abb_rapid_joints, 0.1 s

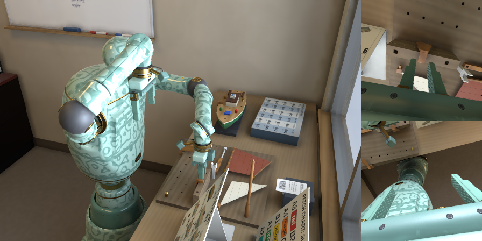R joints 149 47 -86 112 -97 144 -160, 303 -200 1278, 0 0 -100, 0 -100 0, 110. L joints 103 -7 -97 69 -115 101 -136, 483 -97 966, 2 0 -100, 1 100 0, 23. Torso joints 304. Base. Camera 745 -1089 1800, -29 82 -50, 94 33 -1
T_ROB_R: MoveAbsJ [148.7,46.7,-86.5,112.3,-97.1,143.7,-160.4], vmax, fine, tool0;
T_ROB_R: g_MoveTo 110.0;
T_ROB_L: MoveAbsJ [102.6,-7.0,-97.4,69.1,-115.4,100.6,-135.9], vmax, fine, tool0;
T_ROB_L: g_MoveTo 22.8;
Set_torso [303.8];
Set_base [0.0,0.0,0.0];

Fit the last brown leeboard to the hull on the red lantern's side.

T_ROB_L: MoveAbsJ [101.9,-7.4,-98.2,69.3,-116.1,100.0,-135.1], vmax, fine, tool0;
Set_base [0.0,0.2,0.0];
